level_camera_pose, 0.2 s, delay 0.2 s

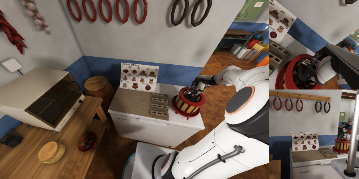R 494 536 499, 1 100 0, 20 -1 98, 32, tips 21 38 176, 34 92 178, 8 91 177, -14 61 80, -31 60 72. Base. Head 12 46. Camera 1637, 0 72 69, 100 0 0
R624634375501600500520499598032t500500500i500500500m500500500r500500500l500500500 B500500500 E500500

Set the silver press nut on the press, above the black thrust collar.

R624637374501600500520499598018t505534489i497481494m500485494l501500500
